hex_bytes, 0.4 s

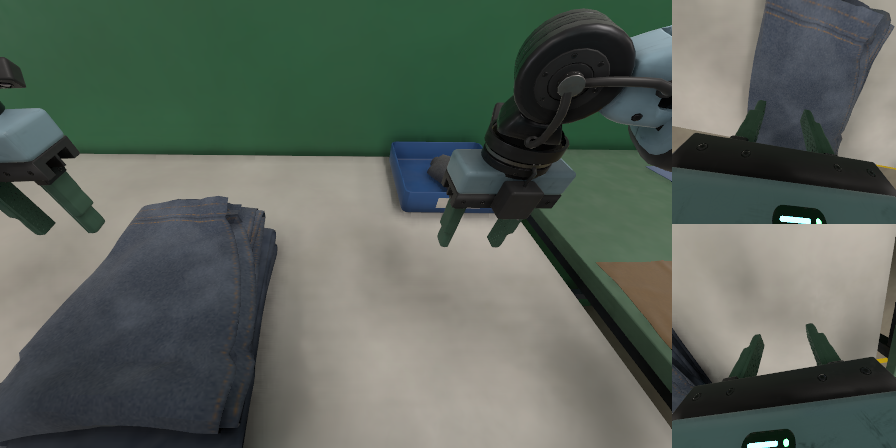R 183 262 265, -1 100 8, 100 1 0, 60. L -313 210 237, 2 100 8, 100 -2 3, 50. Base. Head 0 42. Camera 1228, 0 67 74, 100 0 0

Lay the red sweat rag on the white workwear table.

8008008008008008007538008008008008008008C945555E7FC800800
